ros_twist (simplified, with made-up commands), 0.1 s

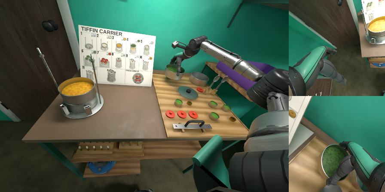R 570 -610 102, -1 1 -100, 88 -48 -1, 96, tips 16 -23 117, 22 115 118, 4 115 120, -13 112 118, -28 107 101. L 459 243 247, 0 0 -100, -100 0 0, 96, tips 15 12 123, 21 -106 124, 4 -106 125, -13 -107 122, -28 -104 102. Base. Head -35 29. Camera 186 -53 392, 56 -50 -66, -56 -82 15

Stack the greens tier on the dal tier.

right_twist: {linear: {x: 0.007, y: 0.146, z: 0.172}, angular: {x: 0.00, y: 0.00, z: 0.00}}
right_gripper: {position: 0.096}
right_thumb: {thumb_x: 0.000, thumb_y: 0.000, thumb_z: 0.000}
right_index: {index_x: 0.000, index_y: 0.000, index_z: 0.000}
right_middle: {middle_x: 0.000, middle_y: 0.000, middle_z: 0.000}
right_ring: {ring_x: 0.000, ring_y: 0.000, ring_z: 0.000}
right_little: {little_x: 0.000, little_y: 0.000, little_z: 0.000}
left_twist: {linear: {x: 0.000, y: 0.000, z: 0.000}, angular: {x: 0.00, y: 0.00, z: 0.00}}
left_gripper: {position: 0.096}
left_thumb: {thumb_x: 0.000, thumb_y: 0.000, thumb_z: 0.000}
left_index: {index_x: 0.000, index_y: 0.000, index_z: 0.000}
left_middle: {middle_x: 0.000, middle_y: 0.000, middle_z: 0.000}
left_ring: {ring_x: 0.000, ring_y: 0.000, ring_z: 0.000}
left_little: {little_x: 0.000, little_y: 0.000, little_z: 0.000}
cmd_vel: {linear: {x: 0.000, y: 0.000}, angular: {z: 0.00}}
head: {pan: 0.00, tilt: 0.00}
